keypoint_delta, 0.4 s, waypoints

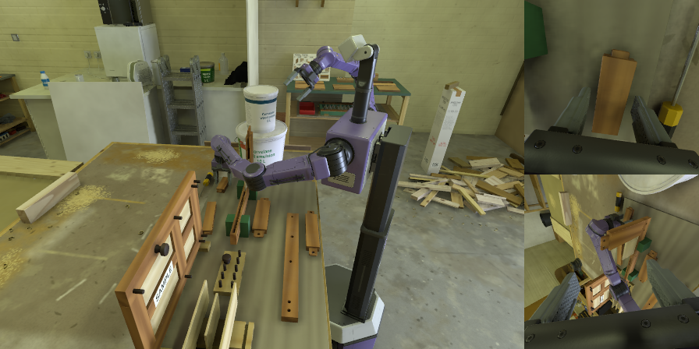R 144 398 1428, -70 66 -28, 63 75 20, 94. L -193 824 1318, -1 100 0, -98 0 20, 58. Base. Camera 866, 0 51 86, 100 0 0

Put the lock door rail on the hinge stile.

R500500500 L500500500539501492461500508 B500500500
